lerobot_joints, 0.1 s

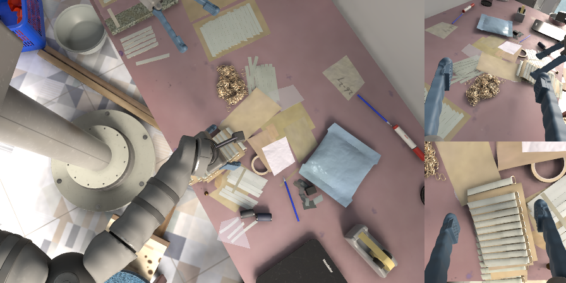R joints 75 15 -97 79 88 -64 -139, 606 51 802, 24 31 -92, 71 -70 -5, 114. L joints 23 94 -58 135 -21 -23 -67, 480 316 964, 83 -39 -40, -41 -91 6, 124. Camera 615 -126 1750, -4 19 -98, 98 21 0
{"right_j1.pos": 74.8, "right_j2.pos": 15.1, "right_j3.pos": -97.3, "right_j4.pos": 78.7, "right_j5.pos": 88.0, "right_j6.pos": -63.7, "right_j7.pos": -138.7, "right_grip.pos": 92, "left_j1.pos": 23.5, "left_j2.pos": 94.3, "left_j3.pos": -57.8, "left_j4.pos": 134.7, "left_j5.pos": -20.8, "left_j6.pos": -22.9, "left_j7.pos": -67.3, "left_grip.pos": 100}

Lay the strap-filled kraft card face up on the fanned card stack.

{"right_j1.pos": 75.3, "right_j2.pos": 11.1, "right_j3.pos": -98.6, "right_j4.pos": 74.4, "right_j5.pos": 88.4, "right_j6.pos": -66.4, "right_j7.pos": -142.2, "right_grip.pos": 92, "left_j1.pos": 23.5, "left_j2.pos": 94.3, "left_j3.pos": -57.8, "left_j4.pos": 134.6, "left_j5.pos": -20.9, "left_j6.pos": -22.8, "left_j7.pos": -67.2, "left_grip.pos": 100}
